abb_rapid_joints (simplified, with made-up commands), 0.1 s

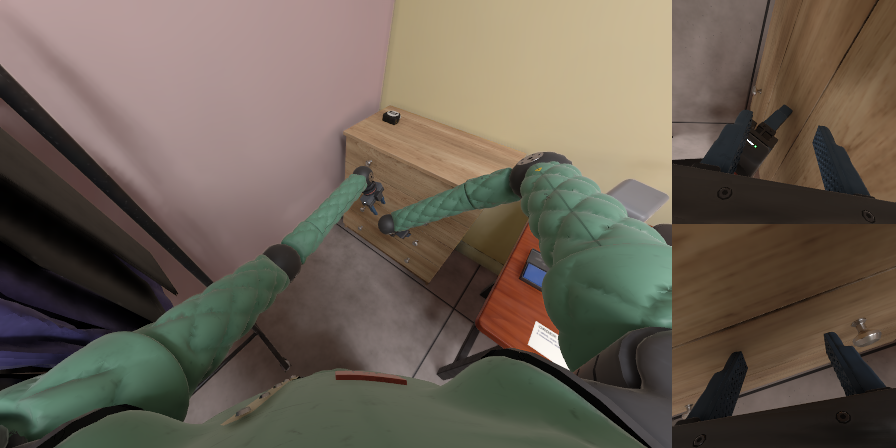R joints 75 38 -131 85 -144 68 -38, 783 -424 359, 37 -57 -73, -85 -53 -1, 73. L joints 45 -12 -44 50 45 -75 -100, 847 -306 470, -4 -45 -89, 67 -67 31, 58. Torso joints 490. Camera 139 -15 1244, 63 -8 -77, -12 -99 0
T_ROB_R: MoveAbsJ [75.5,37.5,-130.5,84.7,-144.5,68.1,-38.2], v10, fine, tool0;
T_ROB_R: g_MoveTo 73.4;
T_ROB_L: MoveAbsJ [45.2,-11.7,-44.4,50.0,45.3,-75.0,-100.1], v10, fine, tool0;
T_ROB_L: g_MoveTo 58.2;
Set_torso [489.8];

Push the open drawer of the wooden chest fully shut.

T_ROB_R: MoveAbsJ [75.4,37.4,-130.4,84.5,-144.3,68.6,-37.8], v10, fine, tool0;
T_ROB_R: g_MoveTo 73.3;
